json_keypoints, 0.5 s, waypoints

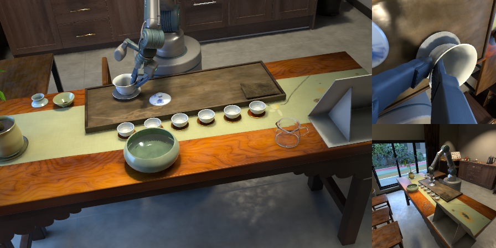R 270 -299 62, -35 -29 -89, -67 -58 45, 5. Base. Camera 1690 -800 977, -70 36 -61, 50 86 -6
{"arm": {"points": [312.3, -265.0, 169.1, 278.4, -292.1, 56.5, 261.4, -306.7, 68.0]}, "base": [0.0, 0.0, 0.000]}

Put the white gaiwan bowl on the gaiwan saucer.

{"arm": {"points": [311.6, -264.2, 168.3, 284.5, -285.7, 51.2, 254.1, -311.9, 71.7]}}
